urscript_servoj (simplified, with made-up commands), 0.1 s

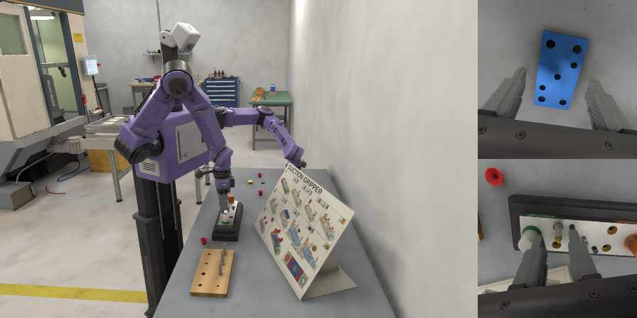R joints 145 -5 44 132 -42 -32 56, 283 -32 113, 0 0 -100, -63 77 0, 30. L joints 80 69 78 111 -76 -85 -44, 443 308 40, 0 0 -100, 92 -38 0, 76. Torso joints 820. Base. Camera 887 -926 689, -48 81 -34, 86 50 -2
right: servoj([2.5338, -0.0809, 0.7765, 2.3124, -0.7363, -0.5541, 0.9805])
right: rq_move(175)
left: servoj([1.3999, 1.2126, 1.3654, 1.9430, -1.3307, -1.4888, -0.7651])
left: rq_move(50)
set_torso([0.820])
set_base([0.000, 0.000, 0.0000])

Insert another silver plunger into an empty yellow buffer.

right: servoj([2.5505, 0.1053, 0.7502, 2.3421, -0.7277, -0.6955, 0.8410])
left: servoj([1.4001, 1.2096, 1.3653, 1.9408, -1.3300, -1.4900, -0.7638])
set_base([0.000, 0.000, 0.0001])
